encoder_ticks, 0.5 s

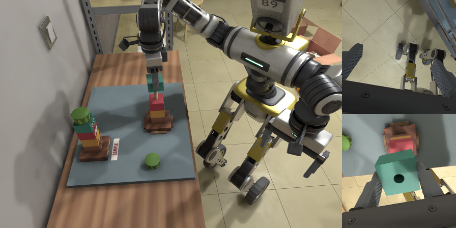R joints 136 33 -116 89 -53 93 80, 441 -169 244, 0 0 -100, -53 -85 0, 52. L joints -21 132 37 104 -51 88 -145, 385 285 231, 0 0 -100, 0 -100 0, 110. Torso joints 333. Camera 812 348 742, -44 -53 -73, -75 66 -2
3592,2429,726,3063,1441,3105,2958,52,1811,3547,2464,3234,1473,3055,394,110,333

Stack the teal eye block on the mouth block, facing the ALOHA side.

3599,2441,712,3084,1440,3094,3024,42,1812,3547,2464,3234,1473,3055,394,110,333
